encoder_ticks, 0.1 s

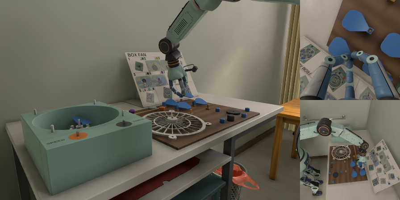R joints 7 61 59 -24 55 -81, 639 -163 61, -1 -35 -94, 3 94 -35, 5, tips 0 -6 145, 11 5 146, -12 6 147. Torso joints 305. Base. Camera -43 606 255, 75 -62 -22, -64 -77 -2
2122,2741,2723,1771,2675,1131,5,0,-6,145,11,5,146,-12,6,147,305,0,0,2048

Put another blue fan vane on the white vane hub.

2122,2731,2725,1774,2682,1125,0,0,0,142,0,1,140,1,0,140,305,0,0,2048
